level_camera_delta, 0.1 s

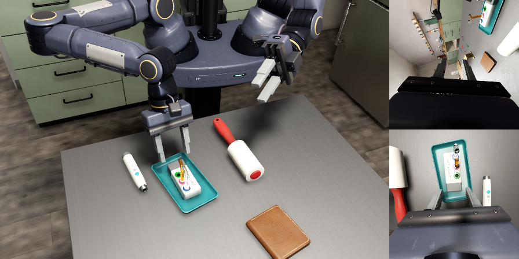R -47 648 597, 15 94 -31, -89 -1 -45, 56. L 147 474 623, -54 28 -80, 39 92 6, 38. Camera 710, 0 69 72, 100 -1 0

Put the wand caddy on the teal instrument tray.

R496465508500500500500 L500500500
